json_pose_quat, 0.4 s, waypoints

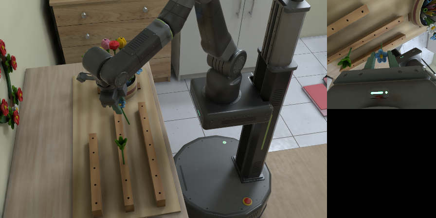R 499 213 209, -20 -20 -96, -31 -91 26, 34. Base. Camera 505 1095 1030, -12 -71 -69, -98 17 0
{"arm": {"position": [0.499, 0.213, 0.209], "rotation": [0.117, 0.975, -0.170, -0.082], "gripper": 0.034}, "base": [0.000, 0.000, 0.000]}

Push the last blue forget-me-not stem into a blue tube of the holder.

{"arm": {"position": [0.551, 0.077, 0.208], "rotation": [0.177, 0.962, -0.170, -0.117], "gripper": 0.032}}
